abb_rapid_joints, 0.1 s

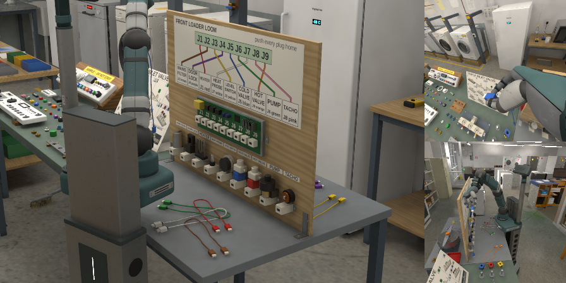R joints -41 27 35 73 72, 528 451 626, -4 72 -69, 95 -19 -25, 4, tips 16 35 124, 15 62 125, 7 45 63. Torso joints 668. Base. Camera -1349 -1437 995, 74 59 -33, 62 -78 -1
MoveAbsJ [-40.7,26.6,35.0,73.3,72.4], vmax, fine, tool0;
g_MoveTo 3.8;
Set_thumb [15.7,34.7,124.0];
Set_index [15.3,62.1,125.0];
Set_middle [6.5,44.9,62.9];
Set_torso [668.4];
Set_base [0.0,0.0,0.0];

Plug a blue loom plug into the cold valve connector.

MoveAbsJ [-40.7,26.7,34.8,73.5,72.1], vmax, fine, tool0;
g_MoveTo 0.0;
Set_thumb [17.6,50.9,118.2];
Set_index [18.1,45.2,119.1];
Set_middle [6.5,44.9,62.8];
Set_base [-0.1,0.0,0.0];
